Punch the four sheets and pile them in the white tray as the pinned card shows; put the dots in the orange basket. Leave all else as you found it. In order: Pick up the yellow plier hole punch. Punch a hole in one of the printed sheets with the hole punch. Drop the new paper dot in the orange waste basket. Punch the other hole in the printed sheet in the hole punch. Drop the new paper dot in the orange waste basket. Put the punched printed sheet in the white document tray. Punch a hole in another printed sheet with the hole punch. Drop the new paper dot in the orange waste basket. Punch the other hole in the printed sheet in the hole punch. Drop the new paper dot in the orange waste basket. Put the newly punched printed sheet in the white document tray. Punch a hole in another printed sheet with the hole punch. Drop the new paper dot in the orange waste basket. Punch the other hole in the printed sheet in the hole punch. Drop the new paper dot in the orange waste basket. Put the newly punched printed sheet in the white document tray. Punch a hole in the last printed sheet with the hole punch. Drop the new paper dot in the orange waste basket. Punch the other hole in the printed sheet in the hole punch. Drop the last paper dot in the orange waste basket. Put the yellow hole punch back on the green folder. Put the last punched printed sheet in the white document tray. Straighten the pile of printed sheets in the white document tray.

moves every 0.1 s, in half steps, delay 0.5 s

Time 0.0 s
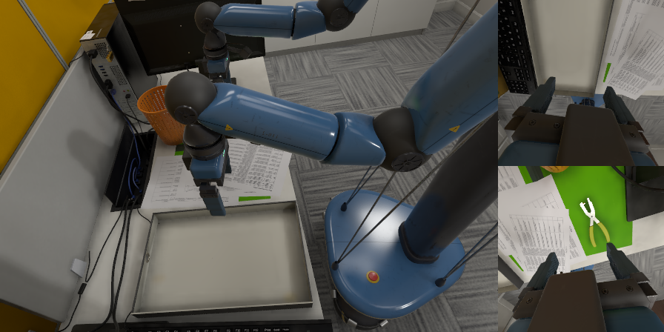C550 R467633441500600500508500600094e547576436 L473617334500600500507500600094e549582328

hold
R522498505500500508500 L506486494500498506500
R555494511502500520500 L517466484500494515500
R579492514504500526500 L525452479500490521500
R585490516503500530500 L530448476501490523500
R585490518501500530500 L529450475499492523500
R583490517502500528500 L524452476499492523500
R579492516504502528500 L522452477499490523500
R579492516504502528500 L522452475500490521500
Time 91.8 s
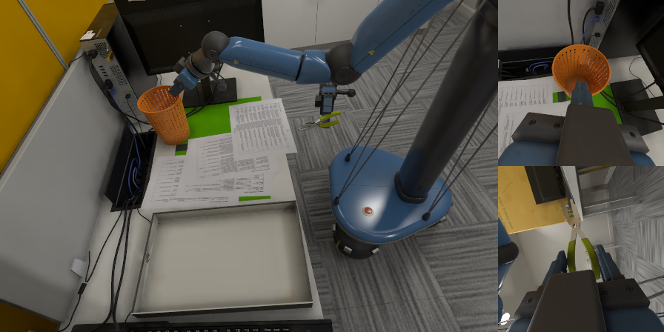C550 R551673443478501402501600500058e621615504 L426623435427565521527500596000e547595408

hold
hold
hold
hold
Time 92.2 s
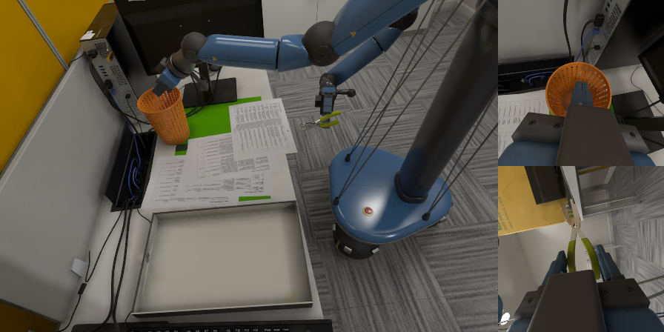C550 R551673443478501402501600500058e621615504 L413623439426564521527500596000e535583411

L501500502
hold
hold
hold
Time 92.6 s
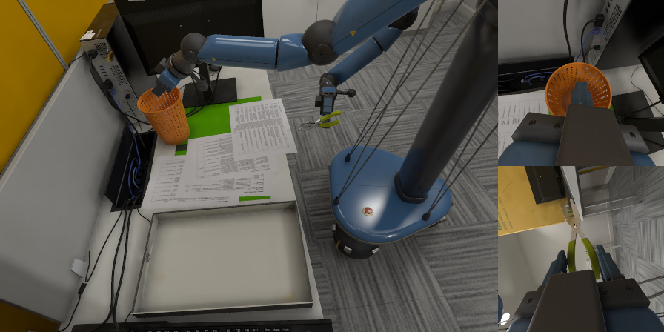C550 R552673443478501402501600500058e620615504 L413623439426564521527500596000e535583411

L502500501500500500536
hold
hold
hold
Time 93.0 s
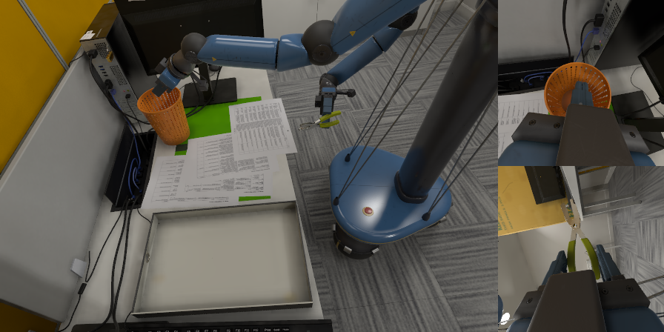C550 R552673443478501402501600500058e620615504 L413623439426564521527500596000e535583411

hold
hold
hold
hold
hold
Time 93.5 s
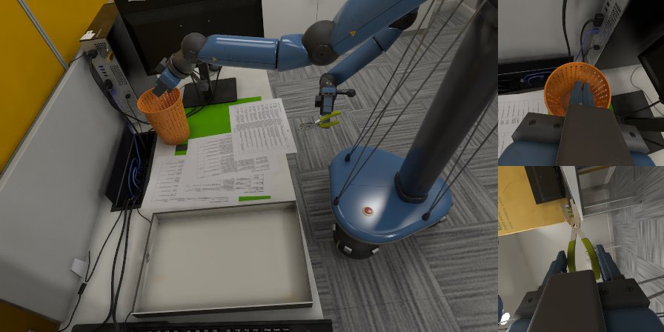C550 R551673443478501402501600500058e620615504 L413624439426564521527500596011e535584411

hold
L516498495
L553498483
L583500475
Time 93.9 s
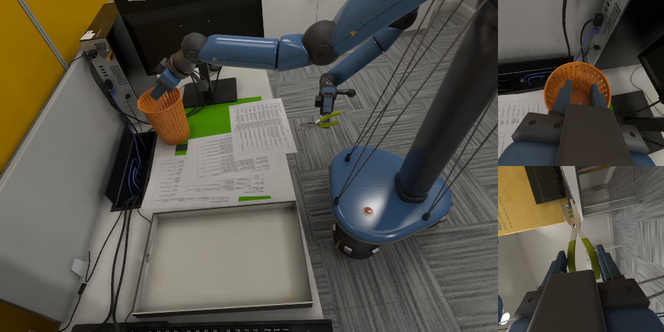C550 R551673443478501402501600500058e620615504 L413624439426564521527500596036e535584411

L594498472
L597500475501500498500
L599510484500498494500
L600518493497496489500
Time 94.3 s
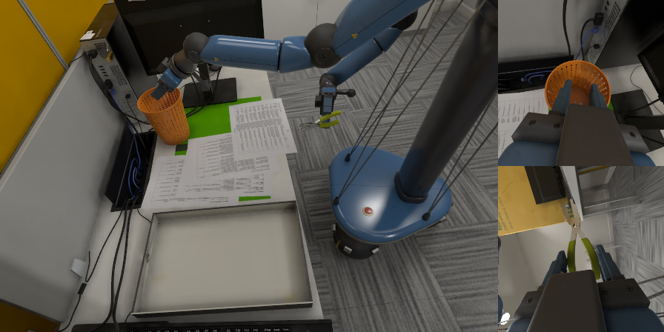C550 R551673443478501402501600500058e620615504 L416623438426564521527500596036e537585411

L601526504496496484500
L599530512495496482500
L600532514495496482500
L602534515496496480500
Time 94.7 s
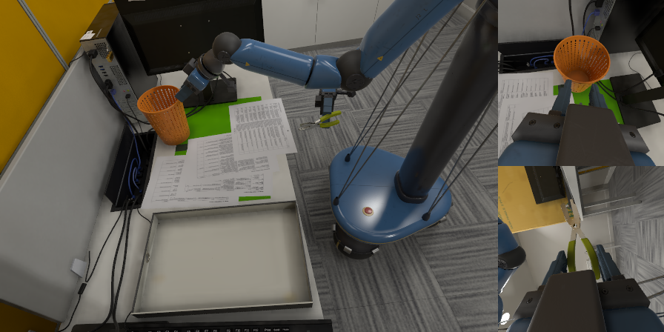C550 R552673443478501402501600500058e620615504 L437624433427565521527500596036e555601406

L600534514496496480500
L600534514496496480500
L600534514496496480500
L602534515496496480500
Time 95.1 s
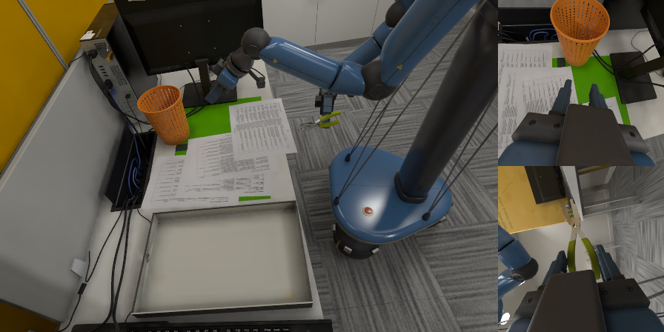C550 R551673443478501402501600500058e620615504 L459629435434574516524499597036e570609405

L602534515496496480500
L602532515496494480500
L600532514496494480500
L600532514496496480500
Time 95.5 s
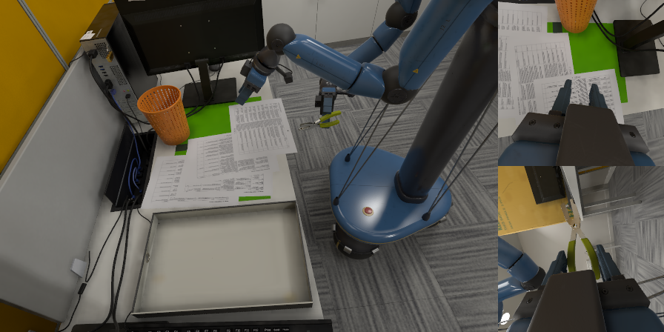C550 R552673443478501402501600500058e620615504 L482637438445583512520499598036e583613404

L602532515494496479500
L590528513495496482500
L550516507499498489500
hold
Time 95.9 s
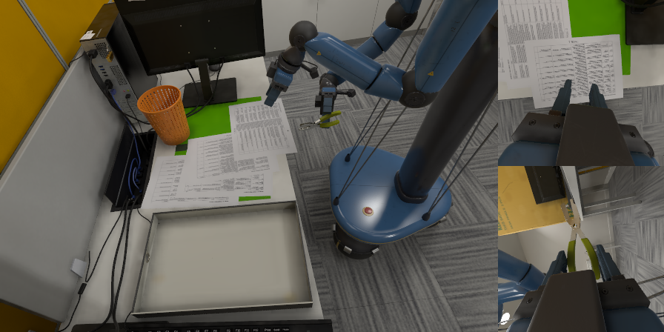C550 R552673443478501402501600500058e620615504 L504644442458590508516499599036e595615401

hold
hold
hold
R494500525
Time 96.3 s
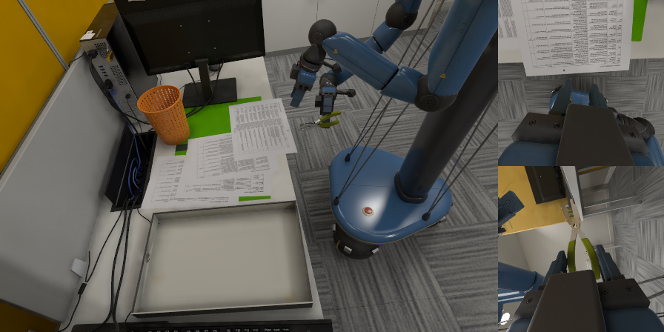C550 R552673443478501402501600500058e620615504 L524650444470595503513501599036e603615397

R484500552498498499500
R479500561499498498500
R480500559
R482500557501498498500
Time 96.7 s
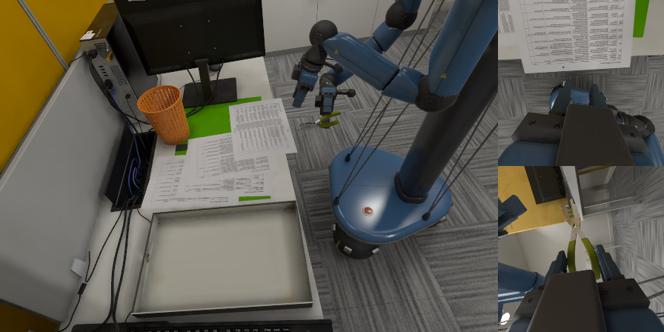C550 R551673443478501402501600500058e620615504 L524650445471596504513500599036e604615396

R481500555501498498500
R476500537
R474500517
R474500503
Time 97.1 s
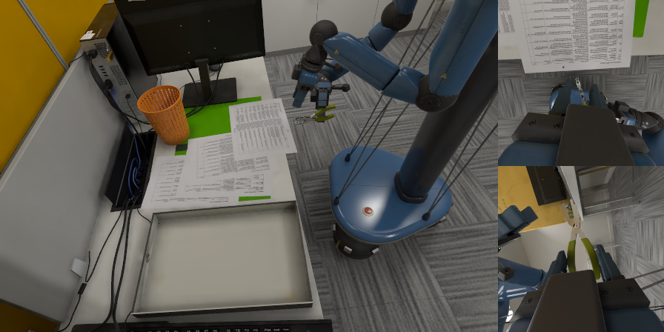C550 R548673453479500402502600500058e616615504 L524650445471596504513500599036e604615396

R476498495
R481496494
R487494496
R494498498
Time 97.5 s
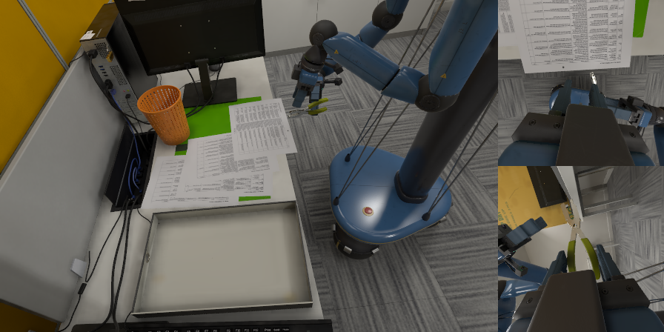C550 R543673463480501402503600500058e609615506 L525650445471596504513500599036e604615396

hold
hold
R500498500
hold
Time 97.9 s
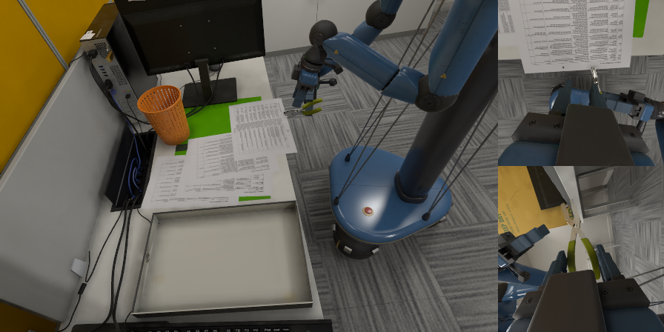C550 R538673462480501402503600500058e604614507 L524650445471596504513500599036e604615396

hold
R500500500500500500492
hold
hold
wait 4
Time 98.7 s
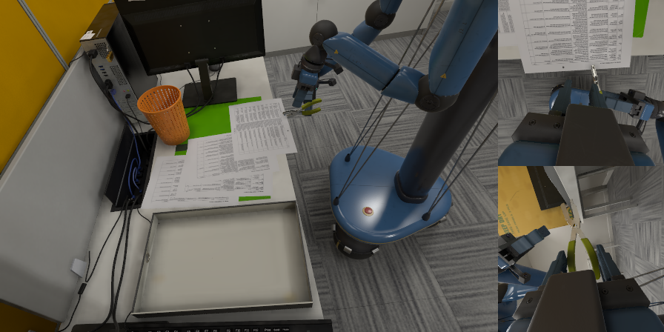C550 R538673462480501402503600500058e604614507 L524650445471596504513500599036e604615396

hold
R498500499 L502506507524502505540
R496500499 L504510514548502513500
L507508512557500518500
L507506512559500518500
L507504512559502518500
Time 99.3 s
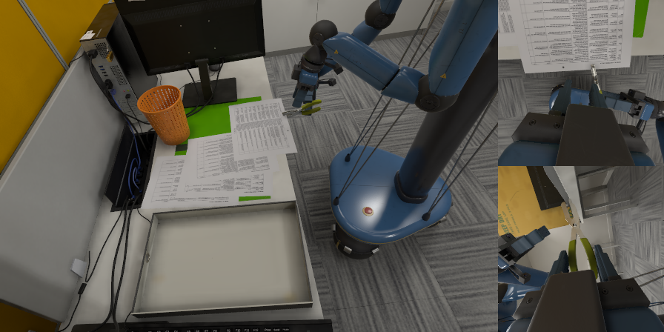C550 R538673462480501402503600500051e603614507 L524650445471596504513500599036e604615396

L505504512559502518500
L503506509558498516500
L505508506555494513500
L501518502553490504500
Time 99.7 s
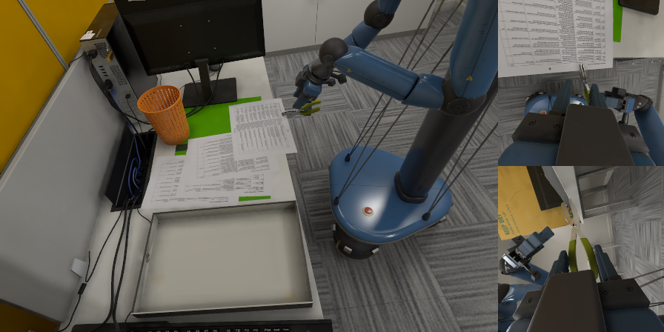C550 R537673462480501402503600500051e603614507 L525652447462585535516468594040e615614390

L498528499556484496500
L494536498555480490500
L493540496553478485500
L494540494553478483500
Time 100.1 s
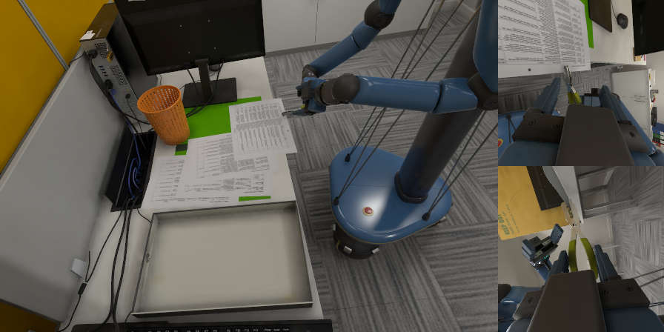C550 R537673462480501402503600500051e603614507 L526654450452557567522434572076e630611389

L492540493553476485500
L481532500543476488500
L469522512531478493500
L463512520517480499500
